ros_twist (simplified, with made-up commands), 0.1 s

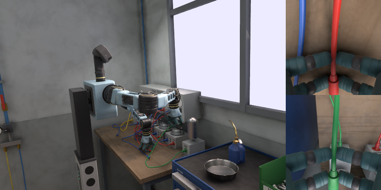R 406 -338 220, 4 0 -100, -2 100 0, 1, tips 19 -8 107, 19 9 107, -19 12 106, -19 -12 106. L 317 -92 -10, 0 1 -100, 96 27 0, 1, tips 19 8 107, 19 -9 107, -19 -11 107, -19 12 107. Base. Camera -325 -1436 674, 42 89 -17, 90 -44 -7

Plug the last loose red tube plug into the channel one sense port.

right_twist: {linear: {x: 0.000, y: 0.000, z: 0.000}, angular: {x: 0.00, y: 0.00, z: 0.00}}
right_gripper: {position: 0.000}
right_thumb: {thumb_x: 0.000, thumb_y: 0.000, thumb_z: 0.000}
right_index: {index_x: 0.000, index_y: 0.000, index_z: 0.000}
right_middle: {middle_x: 0.000, middle_y: 0.000, middle_z: 0.000}
right_ring: {ring_x: 0.000, ring_y: 0.000, ring_z: 0.000}
left_twist: {linear: {x: 0.001, y: -0.001, z: 0.210}, angular: {x: -0.02, y: 0.00, z: 0.08}}
left_gripper: {position: 0.000}
left_thumb: {thumb_x: 0.000, thumb_y: 0.000, thumb_z: 0.000}
left_index: {index_x: 0.000, index_y: 0.000, index_z: 0.000}
left_middle: {middle_x: 0.000, middle_y: 0.000, middle_z: 0.000}
left_ring: {ring_x: 0.000, ring_y: 0.000, ring_z: 0.000}
cmd_vel: {linear: {x: 0.000, y: 0.000}, angular: {z: 0.00}}
